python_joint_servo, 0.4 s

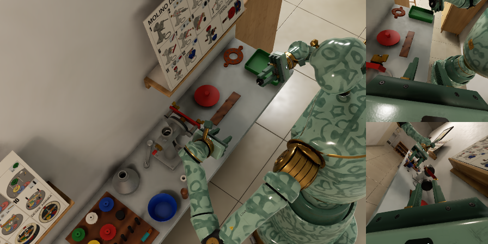R joints 6 37 -17 122 -74 54 -154, 386 -82 948, 20 98 9, 46 -18 87, 26. L joints 30 71 -29 126 -87 71 -77, 374 186 934, -1 -80 -61, -100 1 0, 42. Torso joints 270. Base. Camera -7 755 2315, 34 -34 -88, -79 -61 -7
right.servo_j([0.101, 0.647, -0.299, 2.133, -1.299, 0.942, -2.681])
right.gripper.move(0.026)
left.servo_j([0.524, 1.232, -0.502, 2.208, -1.520, 1.237, -1.335])
left.gripper.move(0.042)
torso.move(0.270)
base.move(0.000, 0.000, 0.000)

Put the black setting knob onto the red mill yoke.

right.servo_j([0.100, 0.647, -0.297, 2.133, -1.297, 0.944, -2.683])
right.gripper.move(0.001)
left.servo_j([0.525, 1.231, -0.503, 2.209, -1.521, 1.237, -1.333])
base.move(0.002, 0.095, 0.002)
